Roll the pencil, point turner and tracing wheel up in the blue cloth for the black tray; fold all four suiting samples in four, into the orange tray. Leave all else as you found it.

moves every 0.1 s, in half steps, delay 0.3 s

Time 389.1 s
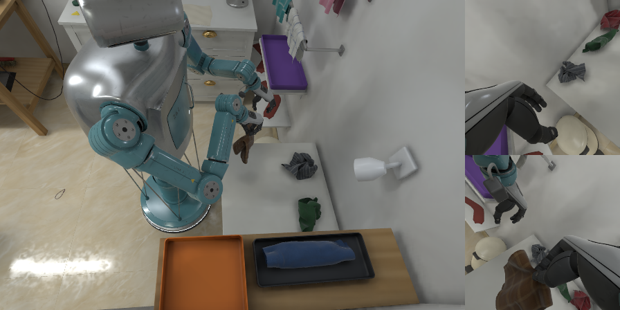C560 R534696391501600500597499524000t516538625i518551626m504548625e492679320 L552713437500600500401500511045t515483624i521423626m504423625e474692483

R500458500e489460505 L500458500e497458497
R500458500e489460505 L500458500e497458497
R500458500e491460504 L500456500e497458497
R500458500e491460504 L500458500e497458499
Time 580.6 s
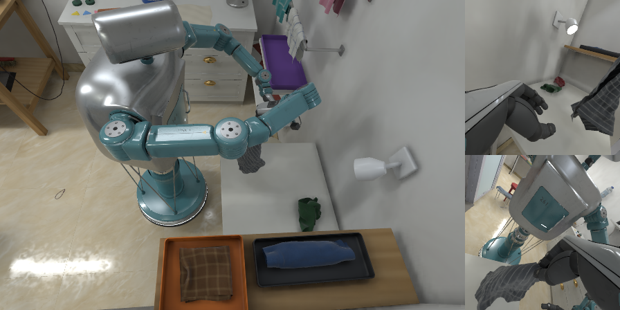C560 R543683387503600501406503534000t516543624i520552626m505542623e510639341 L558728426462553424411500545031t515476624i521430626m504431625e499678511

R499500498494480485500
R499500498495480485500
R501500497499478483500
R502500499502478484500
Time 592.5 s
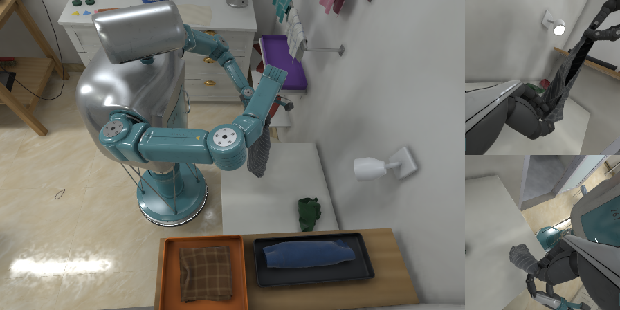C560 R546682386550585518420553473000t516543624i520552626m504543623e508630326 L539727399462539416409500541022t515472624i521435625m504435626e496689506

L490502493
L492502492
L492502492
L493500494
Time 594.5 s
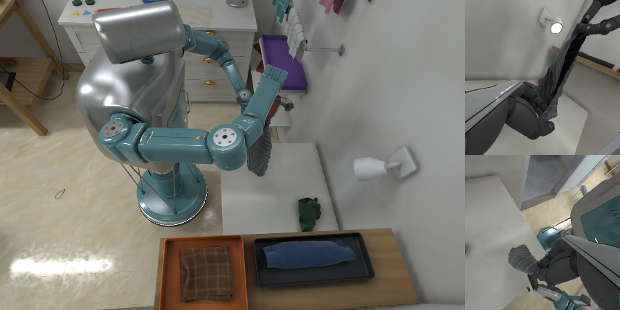C560 R546682386550585518420553473000t516543624i520552626m504543623e508630326 L535728397462539416409500541022t515472624i521435625m504435626e496689506

L496506482
L498504490
L500502496
hold
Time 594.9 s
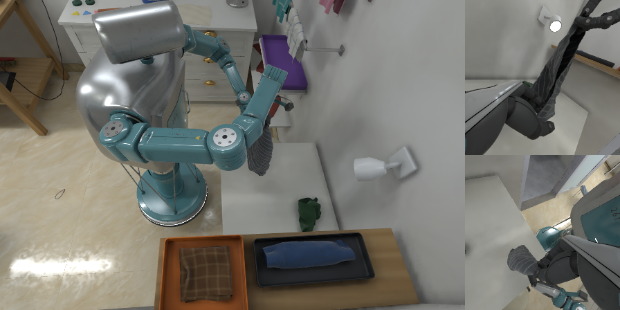C560 R546682386550585518420553473000t516543624i520552626m504543623e508630326 L535729393462539416409500541022t515472624i521435625m504435626e498690503

hold
hold
hold
hold
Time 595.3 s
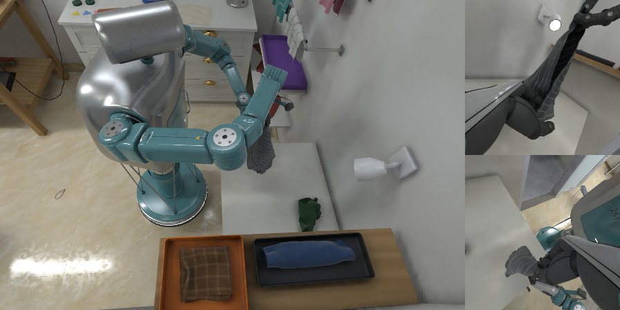C560 R546682386550585518420553473000t516543624i520552626m504543623e508630326 L535730392462539416409500541022t515472624i521435625m504435626e498690503

hold
hold
hold
hold
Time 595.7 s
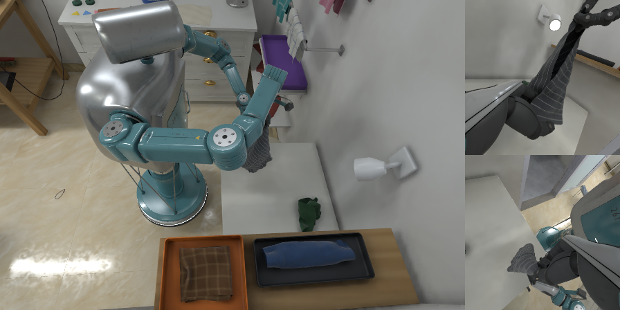C560 R546682386550585518420553473000t516543624i520552626m504543623e508630326 L535730392462539416409500541022t515472624i521435625m504435626e498690503

hold
hold
hold
hold
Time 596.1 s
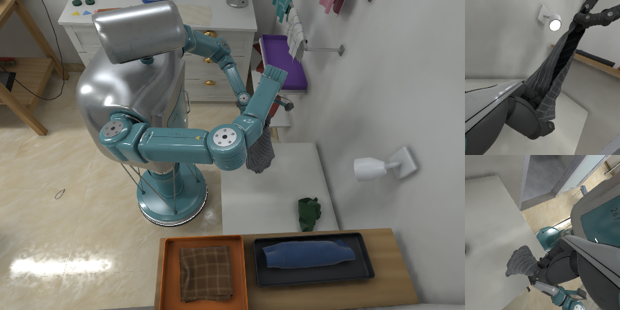C560 R546682386550585518420553473000t516543624i520552626m504543623e508630326 L535730392462539416409500541022t515472624i521435625m504435626e498690503

hold
hold
hold
hold
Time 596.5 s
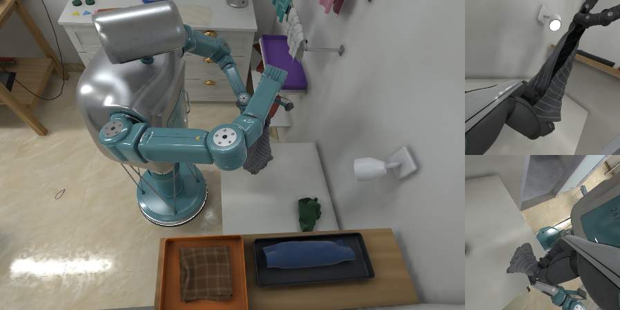C560 R546682386550585518420553473000t516543624i520552626m504543623e508630326 L535730392462539416409500541022t515472624i521435625m504435626e498690503

hold
hold
hold
hold
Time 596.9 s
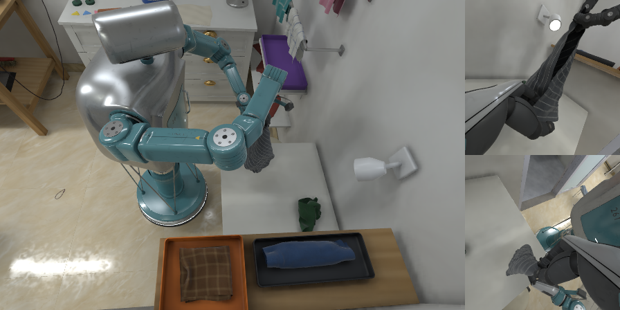C560 R546682386550585518420553473000t516543624i520552626m504543623e508630326 L535730392462539416409500541022t515472624i521435625m504435626e498690503

hold
hold
hold
hold
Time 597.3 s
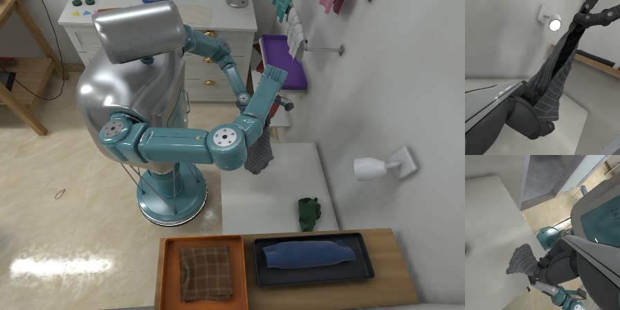C560 R546682386550585518420553473000t516543624i520552626m504543623e508630326 L535730392462539416409500541022t515472624i521435625m504435626e498690503

hold
hold
hold
hold
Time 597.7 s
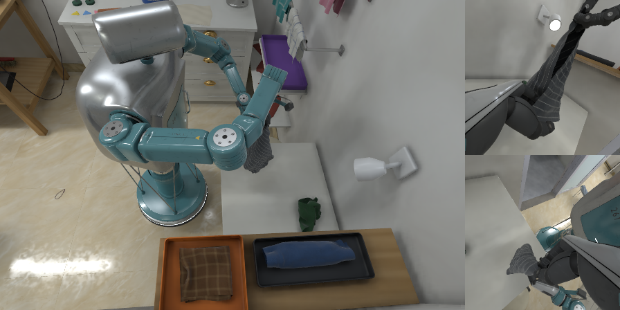C560 R546682386550585518420553473000t516543624i520552626m504543623e508630326 L535730392462539416409500541022t515472624i521435625m504435626e498690503

hold
hold
hold
hold
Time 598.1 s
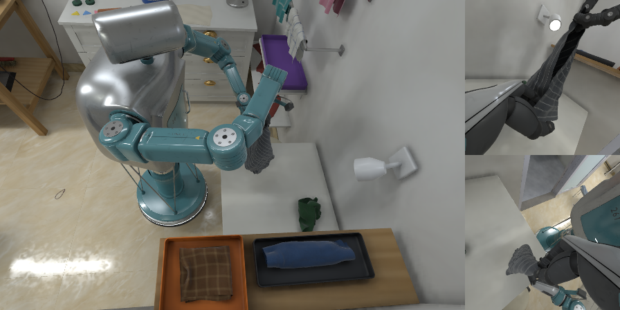C560 R546682386550585518420553473000t516543624i520552626m504543623e508630326 L535730392462539416409500541022t515472624i521435625m504435626e498690503

hold
hold
hold
hold
hold
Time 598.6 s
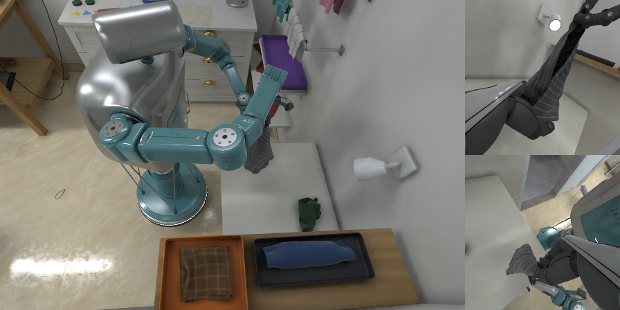C560 R546682386550585518420553473000t516543624i520552626m504543623e508630326 L535730392462539416409500541022t515472624i521435625m504435626e498690503

hold
hold
hold
hold
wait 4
